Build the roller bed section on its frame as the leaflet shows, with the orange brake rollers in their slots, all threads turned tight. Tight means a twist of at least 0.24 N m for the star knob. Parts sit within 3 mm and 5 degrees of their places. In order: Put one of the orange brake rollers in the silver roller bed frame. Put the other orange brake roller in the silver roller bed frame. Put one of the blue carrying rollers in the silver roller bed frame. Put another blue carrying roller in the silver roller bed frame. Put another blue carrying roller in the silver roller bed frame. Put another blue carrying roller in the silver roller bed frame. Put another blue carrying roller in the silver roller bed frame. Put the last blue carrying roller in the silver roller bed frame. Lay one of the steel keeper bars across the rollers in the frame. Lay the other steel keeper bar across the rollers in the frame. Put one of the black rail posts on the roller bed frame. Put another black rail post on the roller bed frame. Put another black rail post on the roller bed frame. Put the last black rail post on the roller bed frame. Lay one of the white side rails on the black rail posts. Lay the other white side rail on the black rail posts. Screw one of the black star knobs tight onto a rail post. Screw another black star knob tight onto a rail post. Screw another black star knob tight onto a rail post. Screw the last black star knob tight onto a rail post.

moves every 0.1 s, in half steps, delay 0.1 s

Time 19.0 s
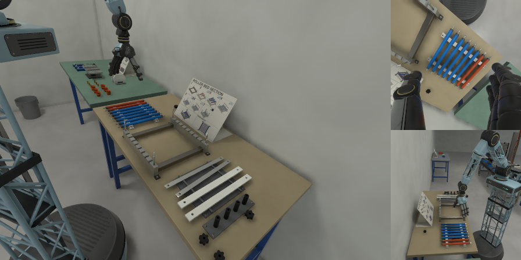C532 R404590530500600500404500529152t500408676i530590678m500590678r470590678e372415496

hold
R495498507t500503500i500497500m500497500r500497500
R490492519500502500500t500507500i500493500m500493500r500493500
R479504536499506496500t500510500i500490500m500490500r500490500
R469524552498512492500t500510499i500490499m500490499r500490499
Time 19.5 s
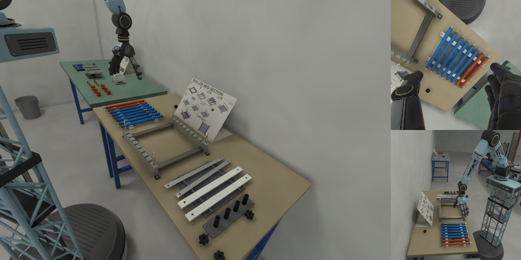C532 R403589532500600500405500530149t500413677i530585679m500585679r470585679e371415496

R462548568495520487500t500509499i500490499m500490499r500490499e411562561
R460562575492526483500t500508500i500490500m500490500r500490500e405580567
R459570573492530481500t500507500i500489500m500489500r500489500e396594567
R462570568492530481500t500507500i500489500m500489500r500489500e389604562
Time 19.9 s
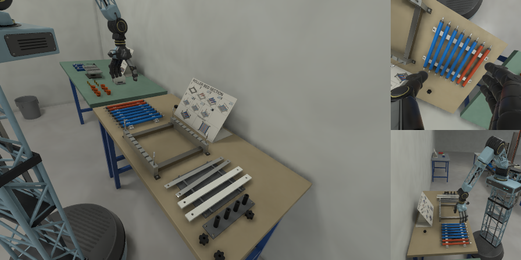C532 R395599546509599495411510544125t500423676i530572678m500572678r470572678e355426507

R462572568492530481500t500507500i500488500m500488500r500488500e396612555
R461576571490530484500t500507499i500489500m500489500r500489500e425618548
R463584572490530484500t500508499i500488500m500488500r500488500e456620543
R463592572489528486500t500509500i500488500m500488500r500488500e493622541
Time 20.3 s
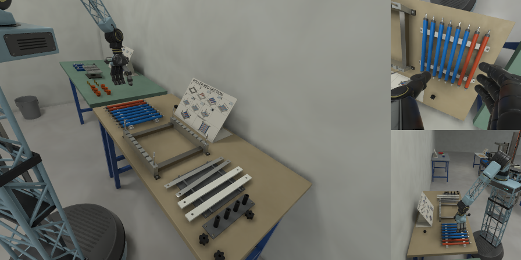C532 R387615560518597484425524561104t500431676i530558678m500558678r470558678e336449518

R465596570491524488500t500510500i500488500m500488500r500488500e509626537
R468596567494518491500t500510500i500488500m500488500r500488500
R474590555497512495500t500511500i500488500m500488500r500488500e509616521
R481580541500506498500t500510500i500488500m500488500r500488500e511596512
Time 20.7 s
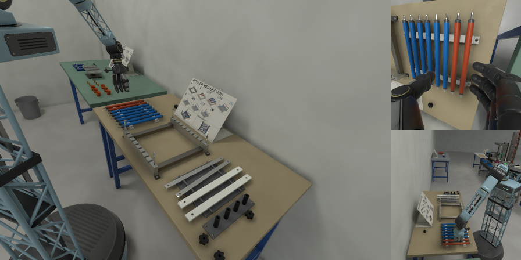C532 R380634574523594473438535570079t500441676i530544678m500544678r470544678e335476526

R492566527t500510500i500488500m500488500r500488500
R496552511502500502500t500511500i500488500m500488500r500488500
R500536502t500512500i500489500m500489500r500489500
R503526497t500512500i500495500m500495500r500495500
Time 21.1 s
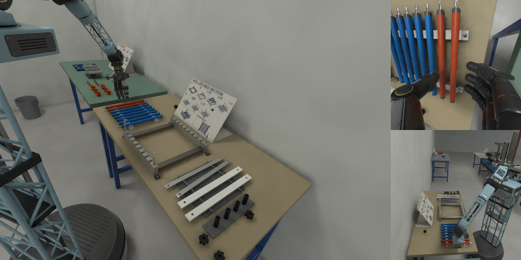C532 R378648578523593472440536571050t500455676i530528678m500528678r470528678e337495528

R503514497t500512500i500495500m500495500r500495500
R502506498t500512500
Rt500512500i500498500m500498500r500498500
Rt500505498i500497499m500497499r500497499
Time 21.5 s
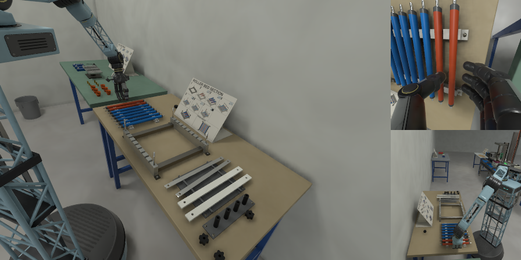C532 R379650578523594473440535571035t500466676i530524678m500524678r470524678e337496528

Rt500501500i500499500m500499500r500499500
Rt500502500i500500501m500500501r500500501
Rt500503500i500499500m500499500r500499500
R503504497t500500501i500501500m500501500r500501500
R512514489t500502501
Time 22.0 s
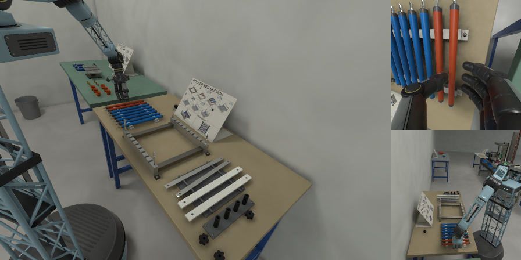C532 R379650578523594473439535571028t500472676i530523678m500523678r470523678e337496528

R516526482t500502500i500501500m500501500r500501500
R516538482
R513538485
R508528490
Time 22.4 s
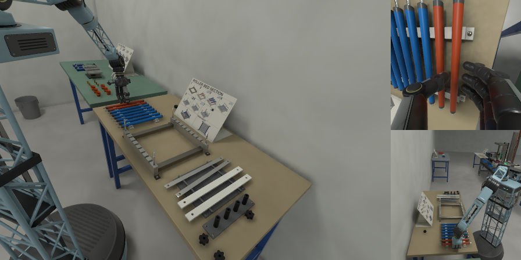C532 R382656575523594473440535571027t500473676i530524678m500524678r470524678e339499528

R503516495500500500500t500503500i500497500m500497500r500497500
R502510498t500505500i500495500m500495500r500495500
R502504498i500495500m500495500r500495500
Rt500505500i500495500m500495500r500495500
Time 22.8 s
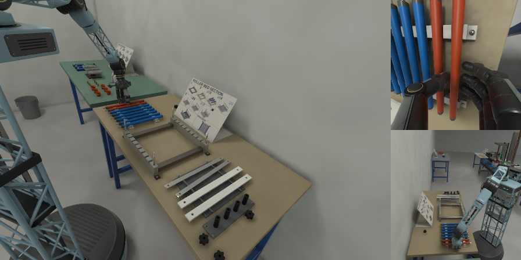C532 R383660574523594473440535571022t500476676i530521678m500521678r470521678e340503528

Rt500499500i500495500m500495500r500495500
Ri500495500m500495500r500495500
Rt500504499i500499499m500499499r500499499
R500500500t500511497i500498499m500498499r500498499
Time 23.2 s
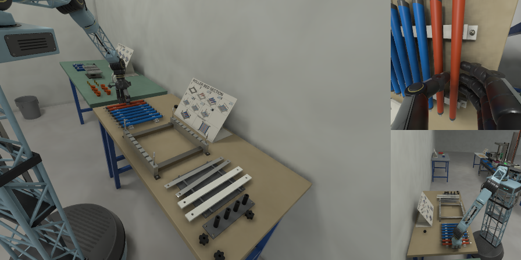C532 R383660574523594473440535571018t500475676i530516678m500516678r470516678e340502528

Rt500517495i500496498m500496498r500496498
R500492500t500516494i500494497m500494497r500494497
R500478500i500492497m500492497r500492497
R500454502
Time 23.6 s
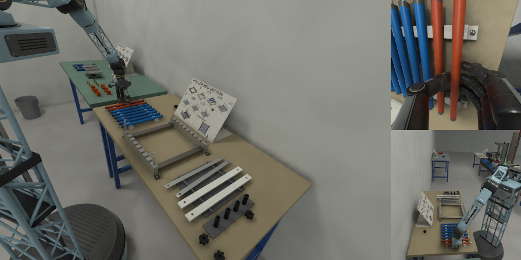C532 R383659574523594473440535571015t500479676i530518678m500518678r470518678e340502528

R500428500
R500404500e485416497
R500386500
R500376500
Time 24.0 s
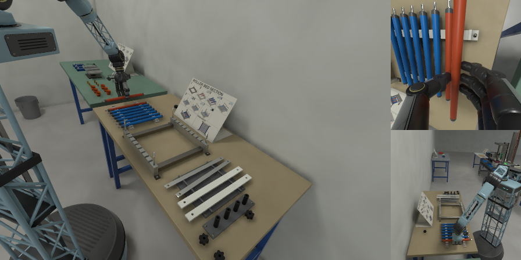C532 R383643574523594474439535571015t500479676i530518678m500518678r470518678e339489528

R500370500
R502370500
R500370500e486404475
R500372500
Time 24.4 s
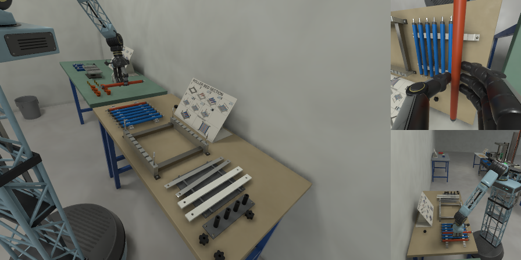C532 R383613574523594474439534572015t500479676i530518678m500518678r470518678e336461523

R500372500
R502380500
R502398500
R500420500
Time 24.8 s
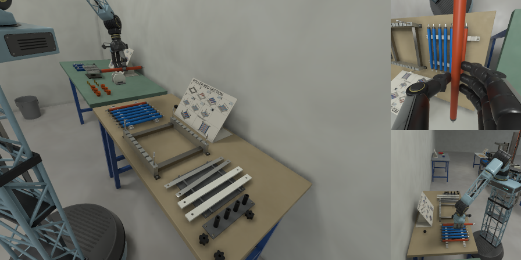C532 R383591574523594474439534572015t500479676i530518678m500518678r470518678e335447517

R500446500
R500468500
hold
hold
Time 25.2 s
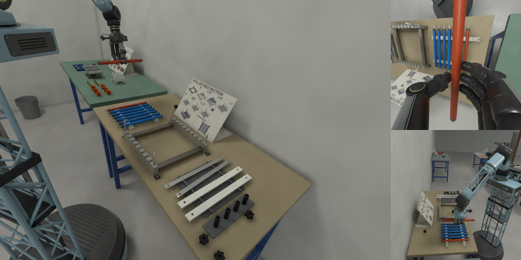C532 R383582574523594473439535571015t500479676i530518678m500518678r470518678e335439513

hold
R500498500 B497500496
B489500484
B477501467
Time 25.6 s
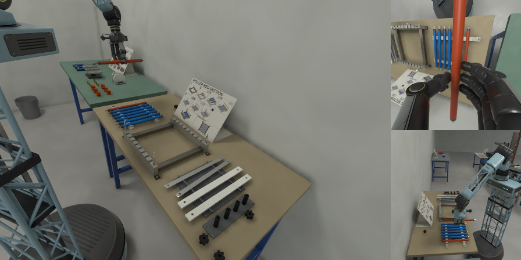C532 R385582572522593472441536572015t500479676i530518678m500518678r470518678e336439512

R505496495500502500500 B467501452
R506496492 B462502446
B464502448
R500500500 B471501459
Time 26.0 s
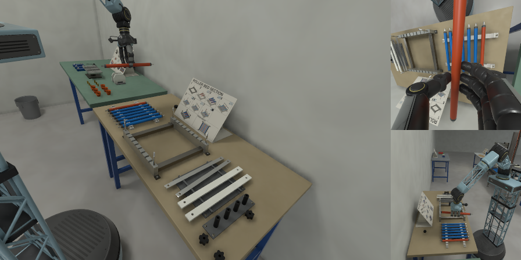C532 R404581553519593470451536580015t500479676i530518678m500518678r470518678e346439502

B483500478
R495500505
hold
hold
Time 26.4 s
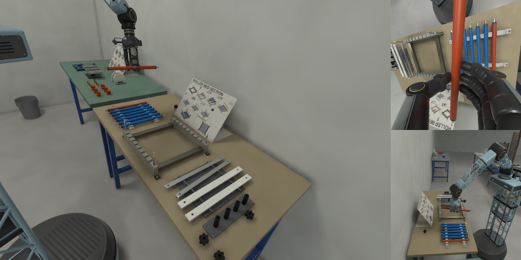C532 R411581544517594469456535582015t500479676i530518678m500518678r470518678e353439494

hold
hold
hold
hold
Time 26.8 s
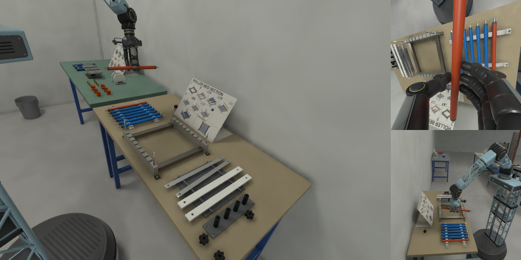C532 R411582544517593469456536582015t500479676i530518678m500518678r470518678e352439494

R500500500
R500508498e500508500
R500518500e500520500
R500530500e500532498
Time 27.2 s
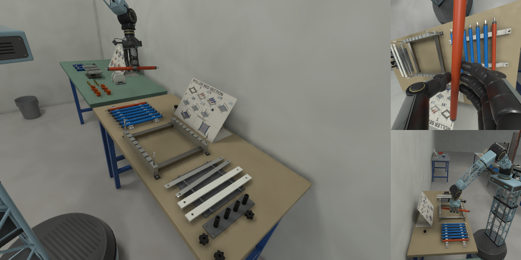C532 R411583544517593469456535582015t500479676i530518678m500518678r470518678e352440494

R500538500e500538498
R500546498e500544500
R502552500e501550504
R500552500e501550504
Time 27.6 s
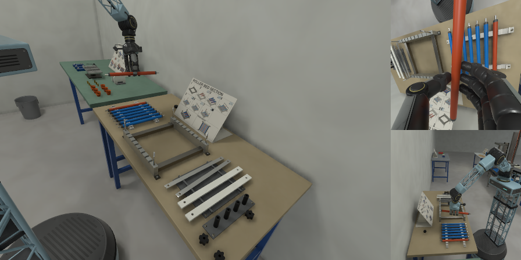C532 R411593544517593469456536582015t500479676i530518678m500518678r470518678e352450495

R500546500e500544502
R500538500e500538498
R500538498e500540498
R500540500e500542498
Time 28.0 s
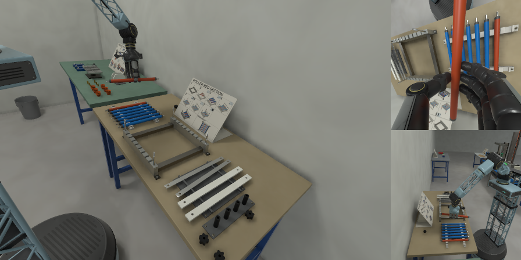C532 R411602544517593469456536582015t500479676i530518678m500518678r470518678e352457495

R500540500e500542498
R500540500e500542500
R500540498e500540500
R500540500e500540500
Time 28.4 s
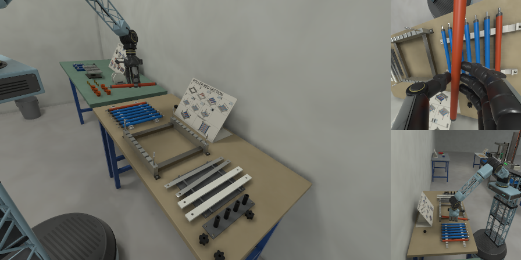C532 R411611544517593469456536582015t500479676i530518678m500518678r470518678e352468495

R500542500e500542500
R500540500e500542500
R500540498e500540500
R500538500e500538498
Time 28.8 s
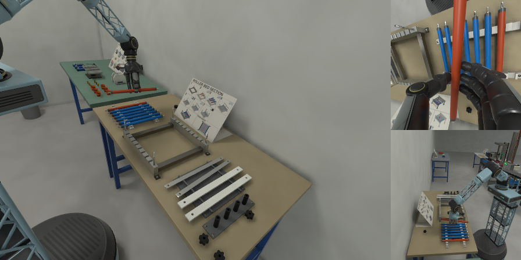C532 R411619544517593469456536582015t500479676i530518678m500518678r470518678e352475495

R500540500e500540500
R500536500e500538498
R500538500e500540498
R500542498e500544500
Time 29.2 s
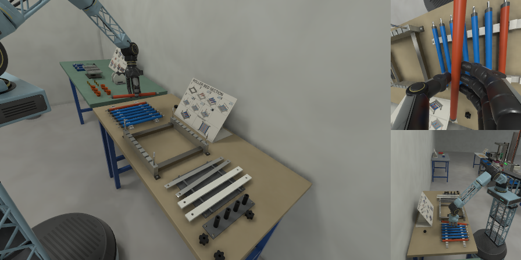C532 R411627544517593469456536582015t500479676i530518678m500518678r470518678e352483495

R502542500e500542500
R502540500e500540500
R500538500e500538500
R500534498e500536498
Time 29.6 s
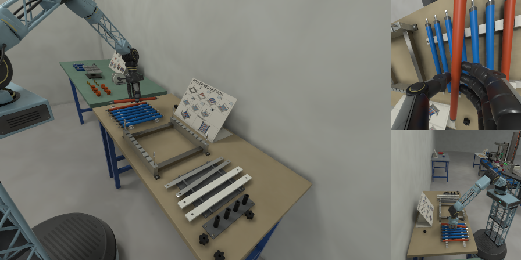C532 R411636544517593469456536582015t500479676i530518678m500518678r470518678e352492495

R500526500e499532494
R500516500e499522496
hold
R500500500
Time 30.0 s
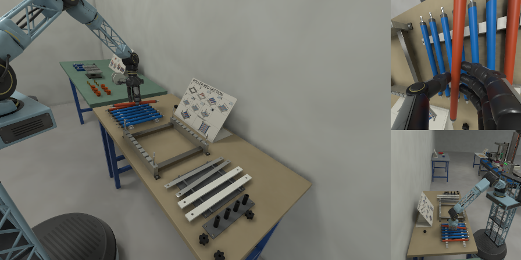C532 R411641544517593469456536582015t500479676i530518678m500518678r470518678e352499494

hold
hold
hold
R502484498
R506468492
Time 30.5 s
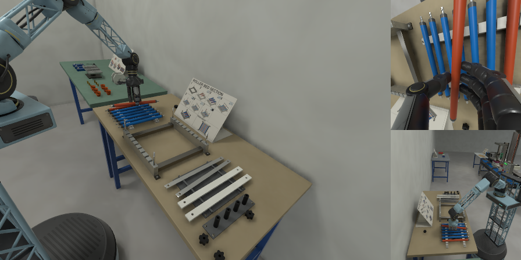C532 R411641544517593469456536582015t500479676i530518678m500518678r470518678e352499494

R517448478502498502500
R529440458505498503500
R549440435507496505500
R563448416510494506500
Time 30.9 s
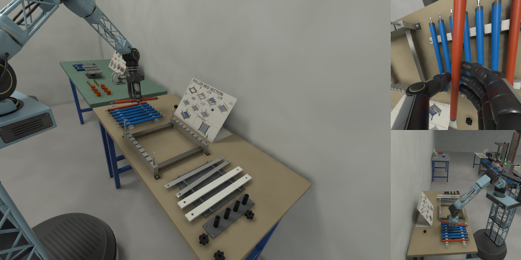C532 R415633540516594470455534582015t500479676i530518678m500518678r470518678e354490489

R571460406512492508500e551426435
R574470401512492508500
R575480399512490509500
R575488399512490509500
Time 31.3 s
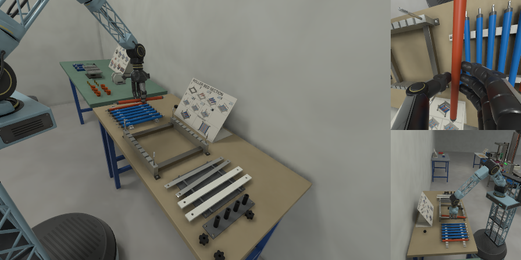C532 R430624519513597480448523582015t500479676i530518678m500518678r470518678e368472473

R570498404512492509500e570464439
R564504411512492509500e566474446
R563510416512492508500e568484449
R566516413510492508500e563494461
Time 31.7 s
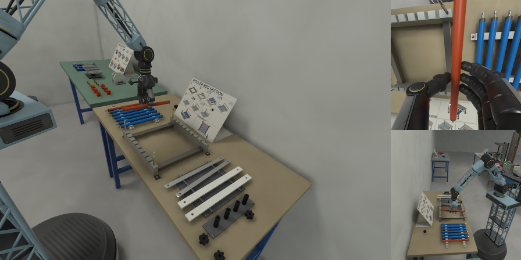C532 R444624500507599490441512580015t500479676i530518678m500518678r470518678e383466461

R564526413510494508500e559506472
R558536423510494506500e571512469
R553544428508494506500e580516465
R544548443505496505500e575522470
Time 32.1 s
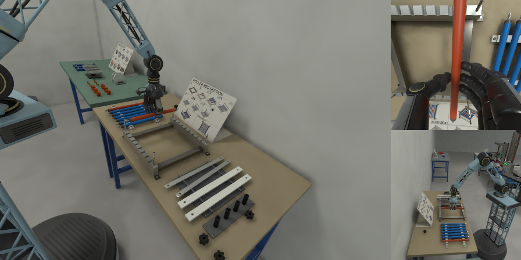C532 R457630483502600497437503577015t500479676i530518678m500518678r470518678e398468454

R530550460503498503500e561526482
R514546480e544526494
R506536490e529522502
R503526495502500500500e517516504
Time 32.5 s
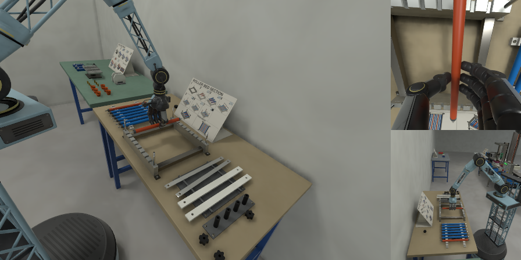C532 R463640476500600499435500576015t500479676i530518678m500518678r470518678e408473452

R500516498
R498508500
hold
hold
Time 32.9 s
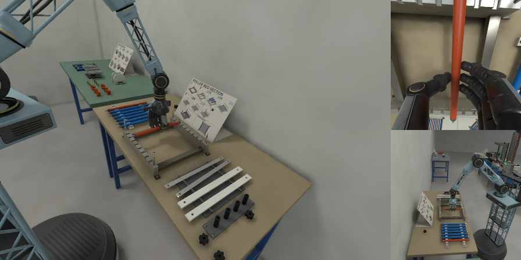C532 R463643476500600500436500576015t500479676i530518678m500518678r470518678e409475453

R500500500
R504510501
R507520503
R507528503498498500500
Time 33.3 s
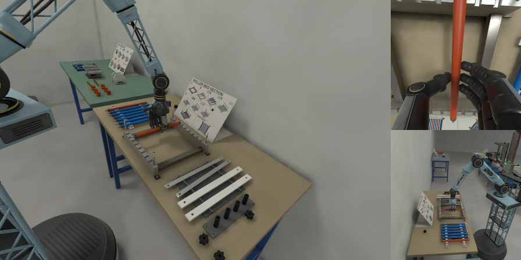C532 R464646476500600500435500576015t500479676i530518678m500518678r470518678e411476453

R504530501t500510497i500493498m500494498r500494498
R502524500500500500500t500503499i500498499m500498499r500498499
R500516500t500499500i500501500m500501500r500501500
hold
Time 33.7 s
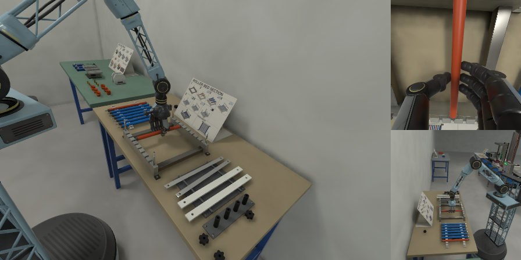C532 R465650476499600499435500576016t500478676i530518678m500518678r470518678e413480455

Ri500501500m500501500r500501500
R500500500t500500499i500501500m500501500r500501500
Rt500499499i500502500m500502500r500502500
hold
Rt500499500
R500496500
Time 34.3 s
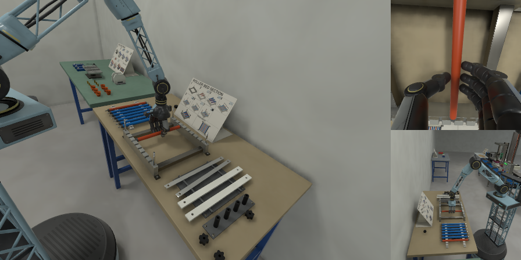C532 R465651477500600499435500576021t500476675i530520678m500520678r470520678e414480455

R500482500
R498466500t500499500i500502500m500502500r500502500
R490446510i500503500m500503500r500503500
R479436525
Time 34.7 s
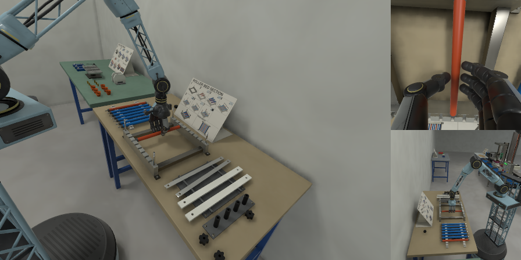C532 R464648477500600500435500576022t500476675i530521678m500521678r470521678e412478454

R458438551498500498500t500499500e425466523
R439450574493500497500e409476543
R423464594490500494500e417484542
R417476601490500494500e435488531
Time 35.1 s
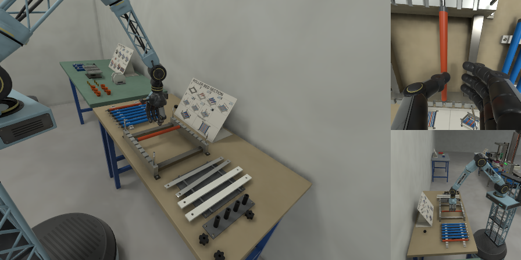C532 R455635488501600497435503576025t500475676i530523678m500523678r470523678e395470459

R415484604492500492500e449496528
R414490606490500492500e458504530
R410498607490500492500e459516538
R414502606490500492500e444526552
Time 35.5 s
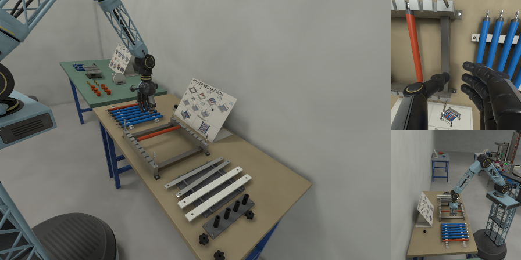C532 R439632507506599492436511576026t500475676i530524678m500524678r470523678e387470463

R413504604490500490500
R411508605490500490500
R411510605490500490500
R415514604490500492500
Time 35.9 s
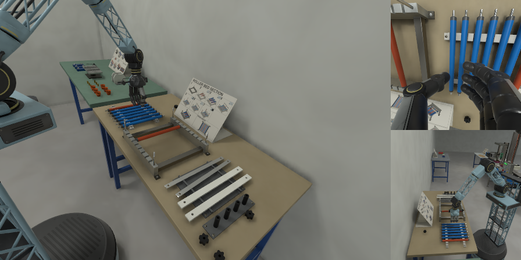C532 R418633531514598483437522574026t500474676i530524678m500524678r470523678e369479479

R415518604490500492500
R415522602492498492500
R415526602492498494500
R421528594495500495500
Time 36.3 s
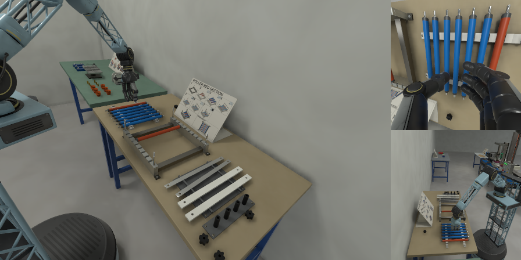C532 R401636552519595476438531572026t500474676i530524678m500524678r470524678e356494491

R434532581497500495500
R448532561
R466534539500500498500
R484534520e488538517
